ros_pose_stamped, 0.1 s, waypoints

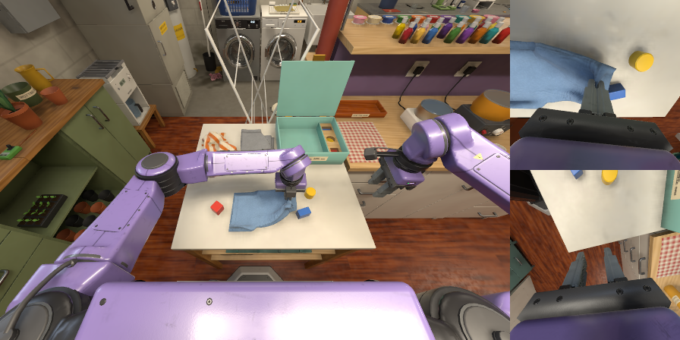R 373 -368 201, 0 0 -100, 100 -7 0, 34. L 406 -123 83, 1 -10 -100, -7 -99 10, 4. Base. Head 0 55. Camera 122 0 651, 57 0 -82, 0 -100 0
right_pose: {position: {x: 0.3727, y: -0.3683, z: 0.2014}, orientation: {x: 0.730, y: 0.683, z: 0.000, w: 0.002}}
right_gripper: {position: 0.0340}
left_pose: {position: {x: 0.4059, y: -0.1232, z: 0.0825}, orientation: {x: 0.998, y: -0.036, z: 0.006, w: 0.048}}
left_gripper: {position: 0.0042}
base: {forward: 0.0000, left: 0.0000, turn_left: 0.000}
head: {pan: -0.001, tilt: 0.959}

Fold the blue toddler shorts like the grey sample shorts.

right_pose: {position: {x: 0.3728, y: -0.3684, z: 0.2012}, orientation: {x: 0.731, y: 0.683, z: 0.002, w: 0.000}}
left_pose: {position: {x: 0.4059, y: -0.1212, z: 0.0863}, orientation: {x: 0.998, y: -0.036, z: 0.005, w: 0.051}}
left_gripper: {position: 0.0000}
base: {forward: -0.0004, left: 0.0000, turn_left: -0.001}
head: {pan: 0.001, tilt: 0.959}
